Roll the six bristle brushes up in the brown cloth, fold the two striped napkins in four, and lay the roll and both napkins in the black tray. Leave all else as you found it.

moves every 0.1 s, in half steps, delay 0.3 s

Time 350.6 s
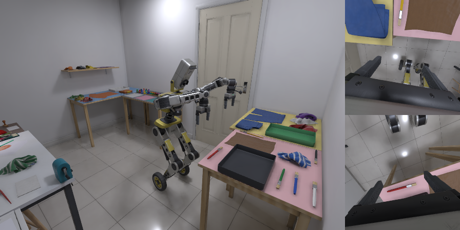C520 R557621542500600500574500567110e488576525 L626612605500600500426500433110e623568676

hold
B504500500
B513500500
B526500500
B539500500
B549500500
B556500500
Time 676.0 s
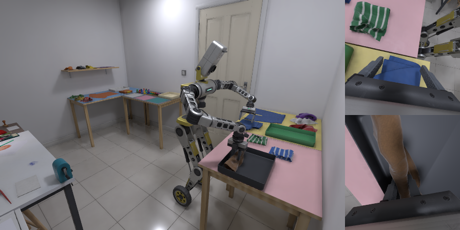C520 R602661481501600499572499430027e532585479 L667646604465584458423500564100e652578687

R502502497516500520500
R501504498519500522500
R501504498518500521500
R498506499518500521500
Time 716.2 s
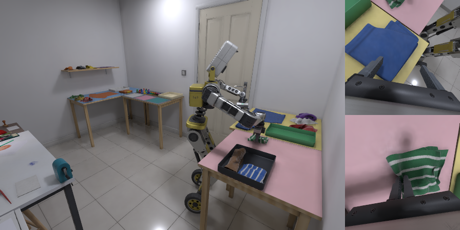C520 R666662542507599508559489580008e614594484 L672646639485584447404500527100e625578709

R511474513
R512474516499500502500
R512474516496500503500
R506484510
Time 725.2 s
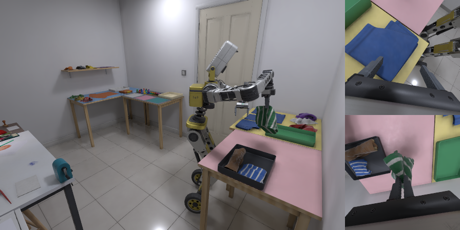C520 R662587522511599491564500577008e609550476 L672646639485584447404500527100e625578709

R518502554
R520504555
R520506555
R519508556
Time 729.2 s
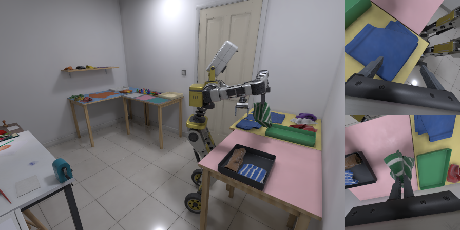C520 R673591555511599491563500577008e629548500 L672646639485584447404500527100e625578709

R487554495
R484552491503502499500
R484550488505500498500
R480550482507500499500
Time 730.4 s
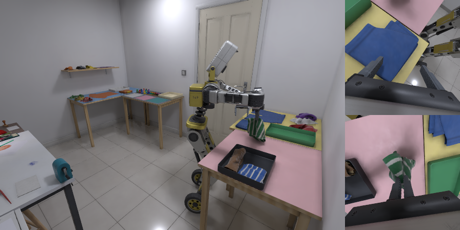C520 R662623547513599500563492577008e619566482 L672646639485584447404500527100e625578709

R476546473505498498500
R476546473506498497500
R475544472506500497500
R471544470506500497500
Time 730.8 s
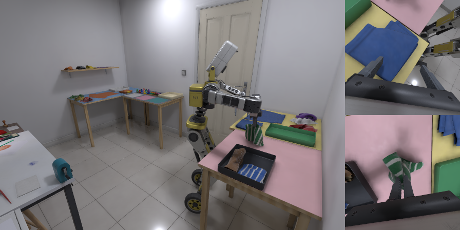C520 R656634541515599505563487577008e611572475 L672646639485584447404500527100e625578709

R470546467507500499500
R469546466507500499500
R469546466505500498500
R469542466505500498500
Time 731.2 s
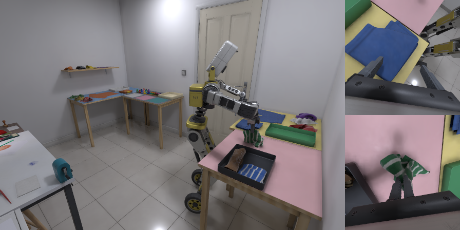C520 R650644535517598510562481576008e601577469 L672646639485584447404500527100e625578709

R470536467507500499500
R474532469
R477526471503500502500
R480522475503500504500
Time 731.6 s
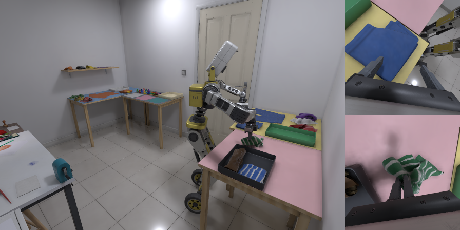C520 R643653527518597515561477575008e589580464 L672646639485584447404500527100e625578709

R481520476503500504500
R490512485
hold
hold
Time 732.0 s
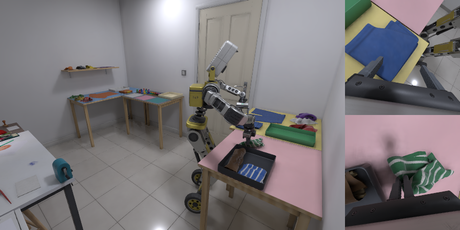C520 R638659521516597518562476575008e582581462 L672646639485584447404500527100e625578709

hold
R500500500500500500505
R500502500500500500518
hold
R498498499500500500503
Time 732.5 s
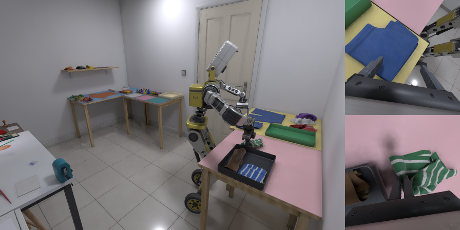C520 R638660520516597518562476575008e581581462 L672646639485584447404500527100e625578709

R495480497502504501500e491484495
R493460492504510500503
R491444488505512498500
R490436490507512499500
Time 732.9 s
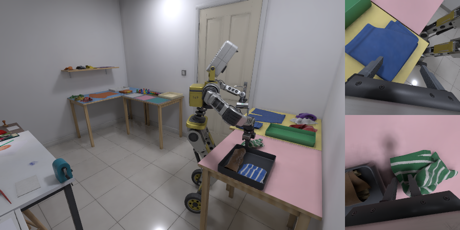C520 R637660520516597519562476574029e581579462 L672646639485584447404500527100e625578709

R497442494511518501500
R504452497512524502500
R504456497513528505500
R505456498513528505500
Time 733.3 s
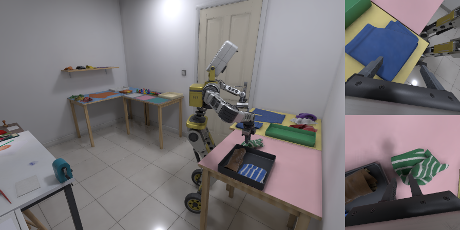C520 R635647517518596522569472567032e572574460 L672646639485584447404500527100e625578709

R505460498514528503500
R505462498514528503500
R508462498514528503500
R509464496514528503503
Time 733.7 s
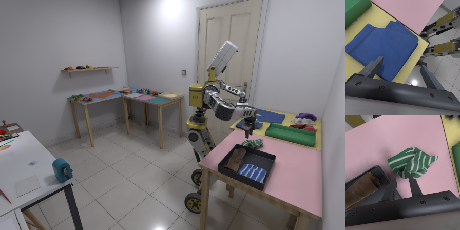C520 R637637517520594527582468548032e568572459 L672646639485584447404500527100e625578709

R509468496512528502500
R511472497512528502500
R513476498514526503500
R512478495514524503500
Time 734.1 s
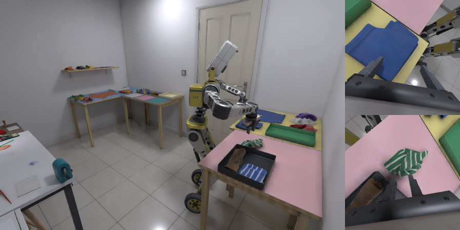C520 R638629516525591532591467525035e564570459 L672646639485584447404500527100e625578709

R506486497509516500500
R502496501
hold
hold
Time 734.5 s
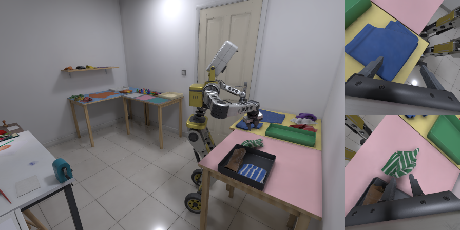C520 R641624515529589536594467504035e562569459 L672646639485584447404500527100e625578709

hold
R502500501 B500500499
R504500500 L501500498 B499500497
R506500501 L503500495 B498500495
R508500502500498500500 L504500493500502500500 B497500493
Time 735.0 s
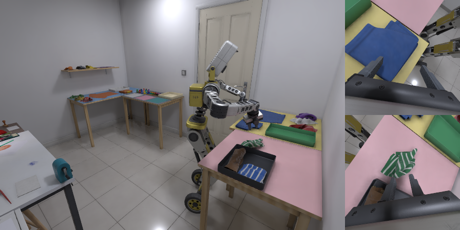C520 R641624516530588536594467503035e562569459 L672646639485584447404500527100e625578709

R511500504 L503500495 B497500491
R514500503500498500500 L503500495500502500500 B496500489
R518500505500496500500 L502500492 B496500487
R519500506500496500500 L502500492500502500500 B495500485
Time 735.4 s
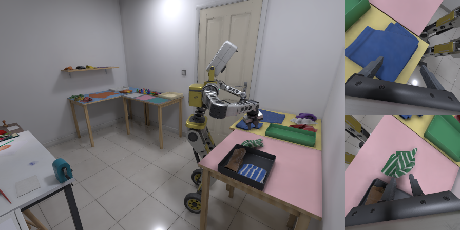C520 R640624515530588536594467502035e561570460 L672646636483584448405500530100e627580707

R523500508500494500500 L501500494 B495500484
R526500510500494500500e535492499 L500500496500502500500 B494500482
R530500512500494500500e540492502 L502500497 B494500481
R532500513500494500500e542498503 L503500495 B493500480
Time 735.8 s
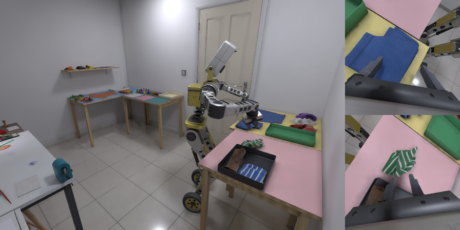C520 R639624514530588536594467501035e558570461 L673646630480584449407500536100e631583704

R533500514500492500500e542502503 B493500479
R535500515500492500500e542504503 L500500496500502500500 B492500478
R537500516500492500500 B492501477
R536500518500492500500 L501500498 B492501477
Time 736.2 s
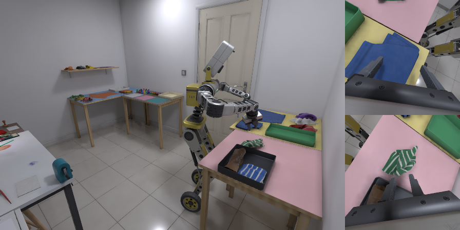C520 R638624513530588535595467500035e557569462 L672646624477584451409500542100e635584700

R538500519498490499500 B493500477
R539500517498490499500 L501500498 B492500477
R540500515500492500500 L499500497 B492500477
R538500519501492498500 B492500477
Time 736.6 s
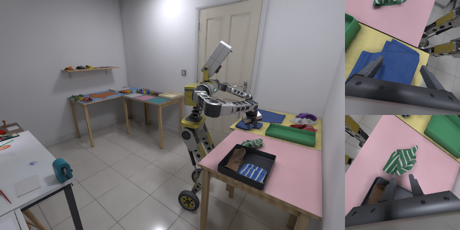C520 R638624513531589535595467500035e555570465 L671646617473584453413500549100e640585696

R538500519501490498500 B493500477
R539500517500490500500 B493500478
R539500517500492500500 L501500503 B493500479
R536500518500492500500 B493500480
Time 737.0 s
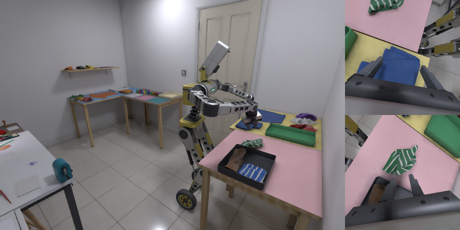C520 R638624513531588535594467500035e553571469 L669646610469584455417500555100e644585692

R533500519500492500500 L500500504 B493500481
R531500518500492500500 L500500504500498500500 B494500482
R530498517500492500500 L500500504 B495500484
R529500514500492500500 L500500504 B495500486
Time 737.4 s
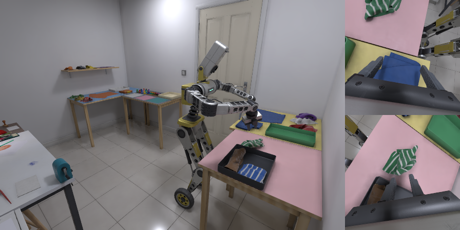C520 R638624513531588535595467500035e552572473 L668646606467584457420500560100e647585688

R526500515500494500500 L502500505 B496500487
R523500513500496500500 L501498507500498500500 B496500489
R519500511498496499500 L501500507 B497500491
R516500512499494497500 L499500506500498500500 B498500493
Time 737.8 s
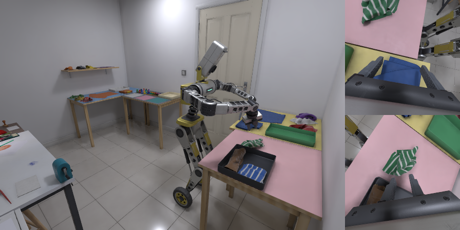C520 R638624514530588536595468501035e552572477 L666646603465584458423500563100e649583686

R514498508501496498500 L499500506 B498500495
R511500509502498501500 L499500506500498500500
R508500507500498500500 L501500507
R506500506 L501500507500498500500
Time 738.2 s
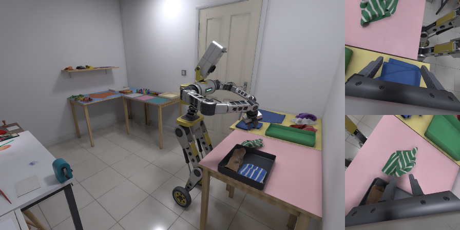C520 R640624515530588536594467502035e552573479 L665646602465584458423500564100e650581686

hold
L499500502
R500500500
hold
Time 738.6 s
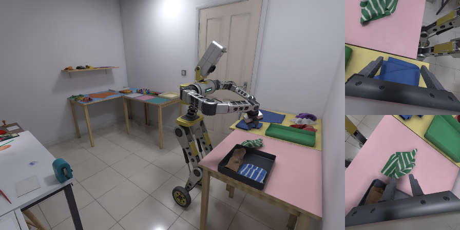C520 R641624516530588536594467503035e554573480 L665646604466584458422500563100e650578686

hold
L507500483494504490491
L514500467489510478482
L515502460487512474500
L515502458487512474491
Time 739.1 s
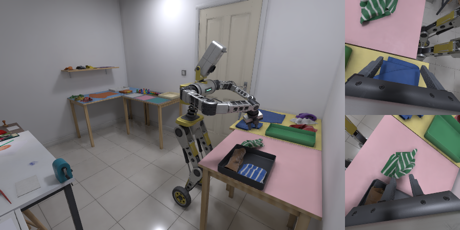C520 R641624516530588536594467503035e554573480 L666646603467584457423503564092e650579686

L515504458487510474500
L514504455485510473491
L514504455485512473500
L514504455487512474491
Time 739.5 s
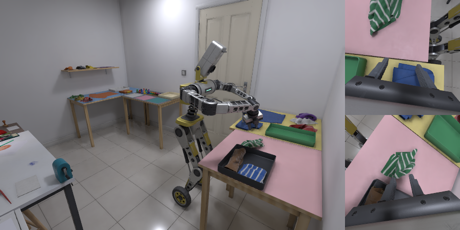C520 R641624516530588536594467503035e554573480 L669647593480585451432524569073e650585684

L512504454487510474500
L511506451487510474492
L511508451487512474500
L511510451487512474492
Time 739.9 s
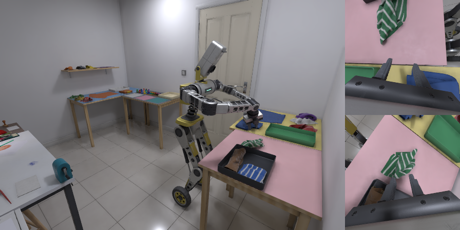C520 R641624516530588536594467503035e554573480 L672648583492582443445544571055e650591681

L511516449487510474500
L509522448487510474493
L508524445485510473500
L506526444486512472492
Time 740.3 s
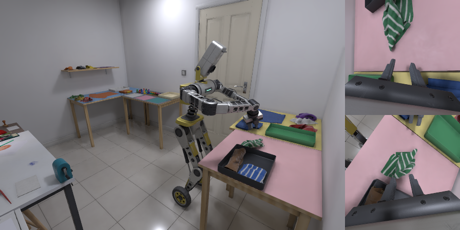C520 R641624516530588536594467503035e554573480 L675650572502576435462560570039e650600675

L505528443488512473500
L505528446489510475500
L504518468492506486500
L500506491
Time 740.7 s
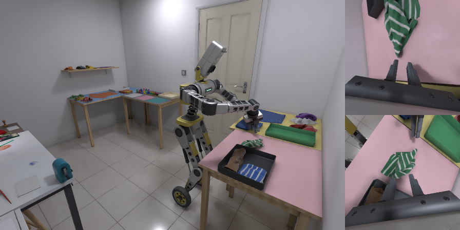C520 R641624516530588536594467503035e554573480 L676656559511568427482573566024e649610668

hold
hold
L505510491
L507518483
L505516480
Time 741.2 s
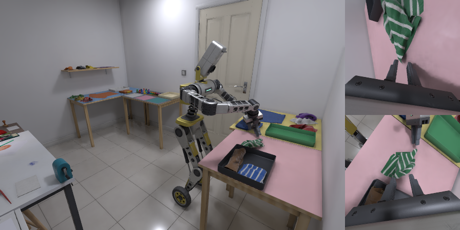C520 R641624516530588536594467503035e554573480 L676659555513564425488577563024e648613665

L504510481
L503506483
L503502486
L503502486
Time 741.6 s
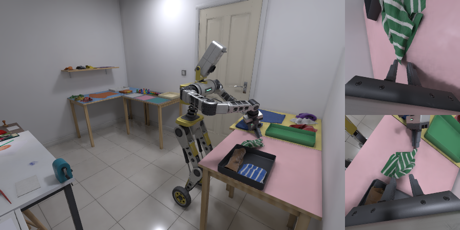C520 R641624516530588536594467503035e554573480 L677662552513564425488576563024e648616660

L504502484
L503500483
L502500480
L502500488
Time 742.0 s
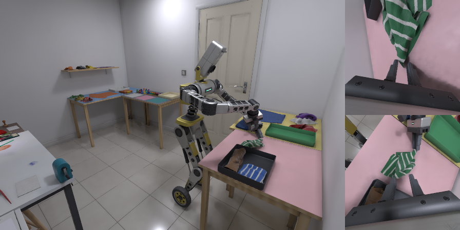C520 R641624516530588536594467503035e554573480 L678662549513564425488576563024e648617657

hold
hold
L501500498509500500503
L501502498517500503504
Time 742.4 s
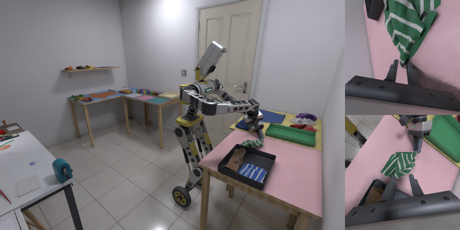C520 R641624516530588536594467503035e554573480 L679662545513565425488576563024e649618655

L501504498519500504500
L503504499520500505500
L503504499521500503500
L502504497520500502500
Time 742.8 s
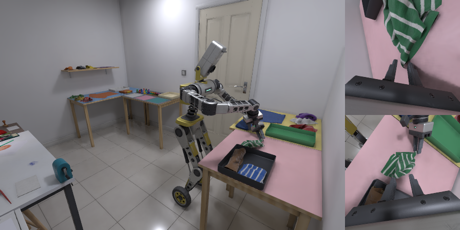C520 R641624516530588536594467503035e554573480 L679662545512570430487571569028e650617651

L503504495519500504503
L504504493519500504500
L502504497512500502500
hold
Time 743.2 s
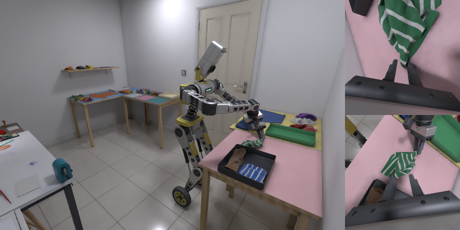C520 R641624516530588536594467503035e554573480 L679662544511581442486559579031e653616645

hold
L501502498498500499494
L500502500498500499489
L500504500
